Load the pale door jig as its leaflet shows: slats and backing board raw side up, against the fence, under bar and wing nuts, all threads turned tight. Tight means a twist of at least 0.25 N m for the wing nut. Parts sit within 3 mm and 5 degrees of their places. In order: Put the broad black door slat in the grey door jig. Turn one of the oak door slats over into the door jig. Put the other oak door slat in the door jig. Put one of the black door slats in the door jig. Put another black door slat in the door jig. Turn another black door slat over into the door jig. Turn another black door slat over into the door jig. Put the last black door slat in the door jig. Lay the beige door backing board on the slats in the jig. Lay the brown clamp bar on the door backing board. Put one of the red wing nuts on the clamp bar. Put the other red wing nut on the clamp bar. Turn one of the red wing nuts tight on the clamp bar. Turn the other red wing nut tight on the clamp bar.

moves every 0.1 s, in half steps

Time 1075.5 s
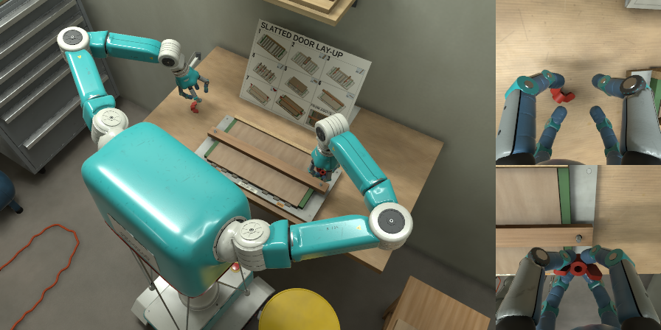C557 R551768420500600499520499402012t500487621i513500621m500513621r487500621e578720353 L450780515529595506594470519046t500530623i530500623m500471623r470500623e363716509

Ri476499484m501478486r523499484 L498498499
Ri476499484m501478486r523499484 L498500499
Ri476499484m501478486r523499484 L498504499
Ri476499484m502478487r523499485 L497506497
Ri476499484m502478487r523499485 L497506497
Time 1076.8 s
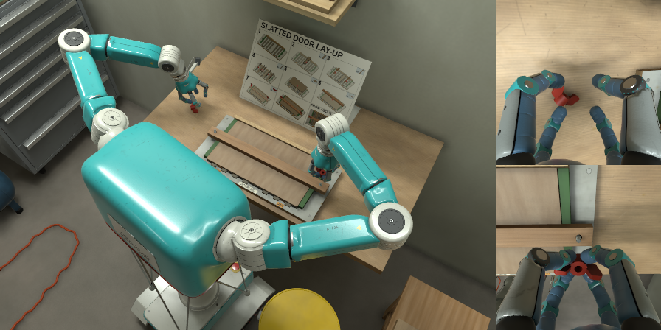C557 R551768420500600499520499402012t500487621i513500621m500513621r487500621e578720353 L449786515529595506594470519046t500530623i530500623m500471623r470500623e362718509

Ri476499484m502478486r523499485 L496508498
Ri476499484m502478486r523499485 L497508497
Ri476499484m502478486r523499485 L497508497
Ri476498484m502478486r523498485 L496508498
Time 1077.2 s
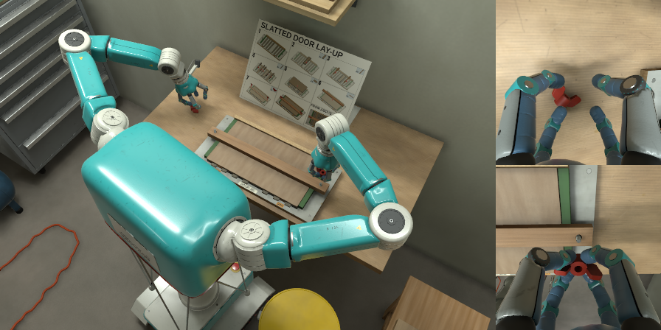C557 R551768420500600499520499402012t500487621i513500621m500513621r487500621e578720353 L448789514529595506594470519046t500530623i530500623m500471623r470500623e362719509

Ri476498485m502478486r523498485 L496508498
Ri476498485m502478486r523498485 L494506498
Ri476498484m502478486r523498485 L493502497
Ri476498484m502478486r523498485 L490500498
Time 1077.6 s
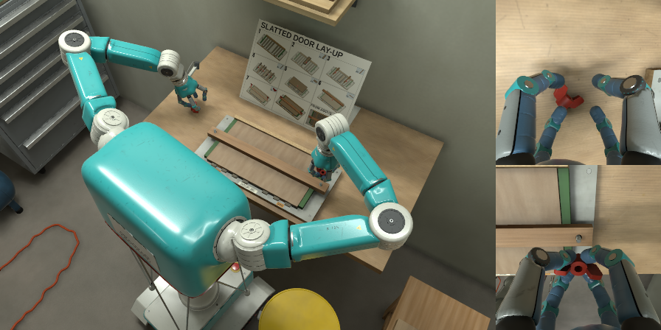C557 R551768420500600499520499402012t500487621i513500622m500513621r487500621e578720353 L448790514529595506593470519046t500530623i530500623m500471623r470500623e362719509

Ri476498484m502478486r523498485 L490498498
Ri476498484m502478486r523498485 L489500495
Ri476498484m502478486r523498485 L489500495
Ri476498484m502478486r523498485 L490500498
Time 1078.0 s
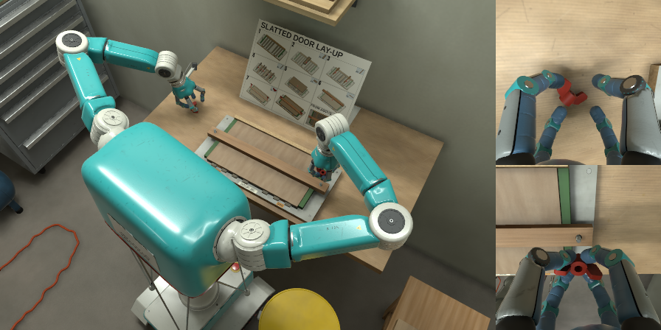C557 R551768420500600499520499402012t500487621i513500622m500513621r487500621e578720353 L445791514529595506594470519046t500530623i530500623m500471623r470500623e360719508

Ri476498484m503478486r523498485 L490502498
Ri476498484m503478486r523498485 L491502496
Ri476498484m503478486r523498485 L491502496
Ri476498484m503478486r523498485 L493504497
